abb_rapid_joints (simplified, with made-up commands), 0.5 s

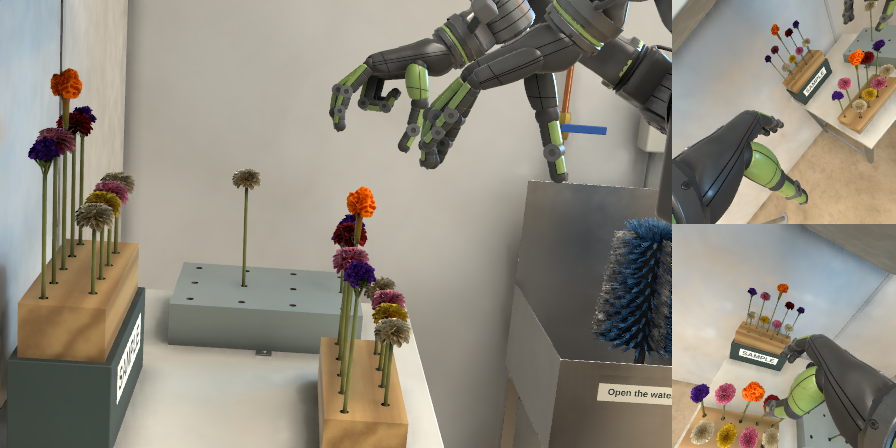R joints 120 22 -103 100 -115 77 -71, 561 -25 385, 30 20 -93, 91 -36 21, 70, tips 15 5 124, 24 89 125, 6 89 125, -10 41 66, -22 39 59. L joints 101 59 -66 81 94 -87 -5, 532 336 426, 0 0 -100, -87 50 0, 96, tips 15 12 123, 21 -106 124, 4 -106 125, -13 -107 122, -28 -104 102. Torso joints 438. Base. Camera 906 1318 631, -21 -94 -26, -98 20 8
T_ROB_R: MoveAbsJ [119.7,21.6,-103.0,100.4,-115.3,77.5,-70.8], v10, fine, tool0;
T_ROB_R: g_MoveTo 69.7;
T_ROB_R: Set_thumb [14.7,4.6,124.2];
T_ROB_R: Set_index [23.9,89.2,125.3];
T_ROB_R: Set_middle [5.9,89.4,124.7];
T_ROB_R: Set_ring [-9.6,40.5,65.6];
T_ROB_R: Set_little [-21.6,39.4,59.2];
T_ROB_L: MoveAbsJ [101.2,58.6,-66.0,81.2,94.4,-87.0,-4.7], v10, fine, tool0;
T_ROB_L: g_MoveTo 96.0;
T_ROB_L: Set_thumb [15.1,12.0,123.1];
T_ROB_L: Set_index [21.1,-105.6,124.2];
T_ROB_L: Set_middle [4.0,-106.2,125.3];
T_ROB_L: Set_ring [-12.5,-106.9,121.5];
T_ROB_L: Set_little [-28.1,-104.4,102.2];
Set_torso [438.0];
Set_base [0.0,0.0,0.0];

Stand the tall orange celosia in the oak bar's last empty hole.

T_ROB_R: MoveAbsJ [120.0,21.9,-102.9,100.4,-115.0,77.5,-71.2], v10, fine, tool0;
T_ROB_R: g_MoveTo 70.2;
T_ROB_R: Set_thumb [14.8,4.2,124.2];
T_ROB_R: Set_index [23.8,88.8,125.2];
T_ROB_R: Set_middle [5.8,89.7,124.7];
T_ROB_R: Set_ring [-9.6,40.5,65.2];
T_ROB_R: Set_little [-21.2,39.5,58.5];
T_ROB_L: MoveAbsJ [101.2,58.7,-66.0,81.3,94.4,-87.0,-4.7], v10, fine, tool0;
Set_base [0.3,0.2,0.0];
